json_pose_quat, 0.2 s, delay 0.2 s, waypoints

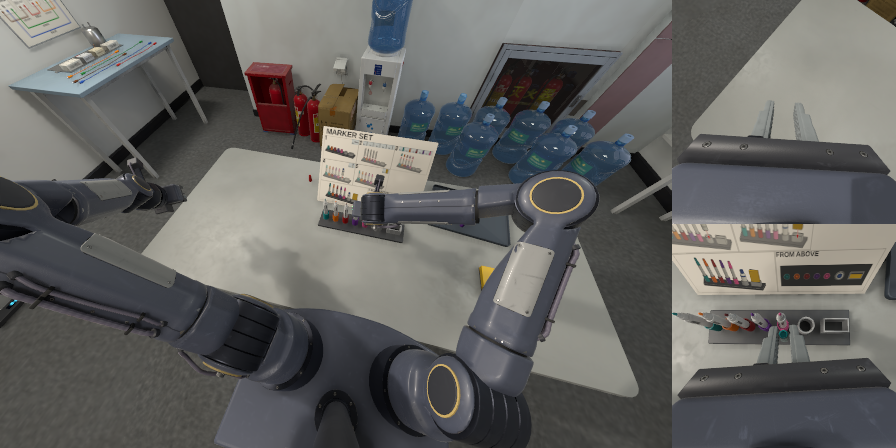R 518 19 144, 57 5 -82, 9 -100 0, 14. L 370 627 206, 52 33 -79, 54 -84 0, 26. Base. Head 14 56. Camera 41 19 760, 54 13 -83, 24 -97 0
{"right": {"position": [0.518, 0.019, 0.144], "rotation": [0.012, -0.953, -0.042, -0.301], "gripper": 0.014}, "left": {"position": [0.370, 0.627, 0.206], "rotation": [0.090, -0.908, -0.266, -0.311], "gripper": 0.026}, "base": [0.000, 0.000, 0.000], "head": [0.245, 0.977]}

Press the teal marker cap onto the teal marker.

{"right": {"position": [0.521, 0.117, 0.153], "rotation": [0.023, -0.950, -0.078, -0.301], "gripper": 0.000}, "left": {"position": [0.370, 0.626, 0.206], "rotation": [0.092, -0.906, -0.266, -0.315]}, "base": [0.000, 0.000, 0.001], "head": [0.243, 0.977]}
